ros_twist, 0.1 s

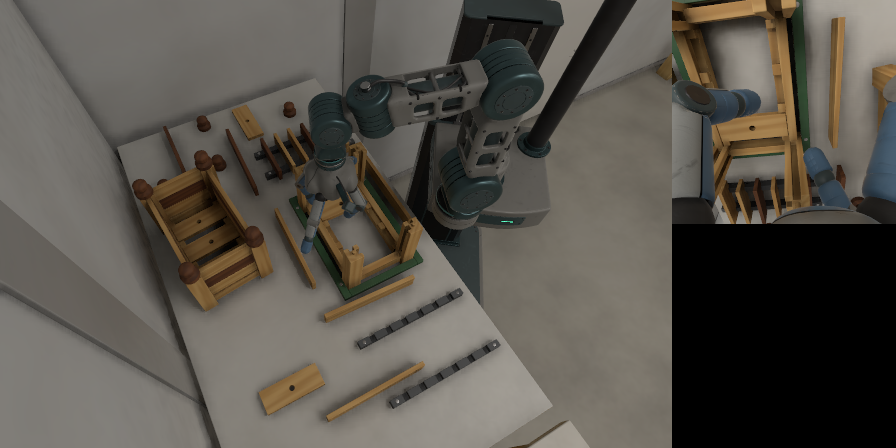R 295 -345 186, -1 0 -100, -26 -97 0, 63, tips 0 -41 157, 123 0 139, 0 41 158, -123 0 139. Base. Camera 809 -260 979, -51 -7 -86, -15 99 1

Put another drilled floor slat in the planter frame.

twist: {linear: {x: 0.209, y: -0.017, z: 0.018}, angular: {x: -0.01, y: 0.00, z: 1.43}}
gripper: {position: 0.063}
thumb: {thumb_x: 0.000, thumb_y: 0.000, thumb_z: 0.000}
index: {index_x: 0.000, index_y: 0.000, index_z: 0.000}
middle: {middle_x: 0.000, middle_y: 0.000, middle_z: 0.000}
ring: {ring_x: 0.000, ring_y: 0.000, ring_z: 0.000}
cmd_vel: {linear: {x: 0.000, y: 0.000}, angular: {z: 0.00}}
